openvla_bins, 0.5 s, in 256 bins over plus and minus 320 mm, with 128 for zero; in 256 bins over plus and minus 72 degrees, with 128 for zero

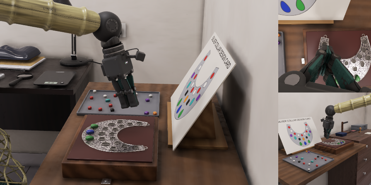R -30 28 1122, 27 94 22, -38 31 -87, 0. Base. Camera 1380, 1 -94 -35

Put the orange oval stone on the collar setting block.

157 123 169 124 163 135 0 128 128 128
